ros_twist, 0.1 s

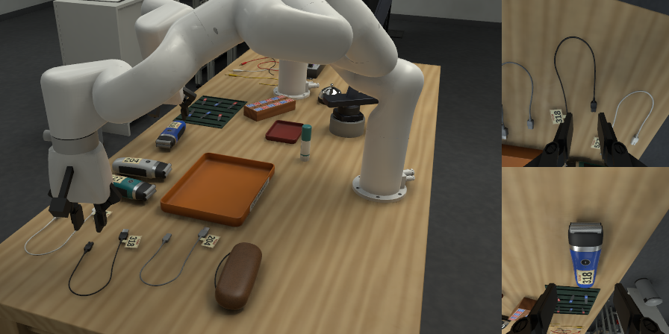R 506 -38 91, -15 -30 -94, 90 -43 0, 74. L 711 433 87, -1 -2 -100, 94 -35 0, 34. Camera 629 1288 632, -23 -85 -47, -97 25 2

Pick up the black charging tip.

right_twist: {linear: {x: 0.000, y: 0.001, z: 0.000}, angular: {x: 0.00, y: 0.00, z: 0.00}}
right_gripper: {position: 0.074}
left_twist: {linear: {x: 0.049, y: -0.023, z: -0.038}, angular: {x: -0.02, y: -0.03, z: 0.11}}
left_gripper: {position: 0.034}
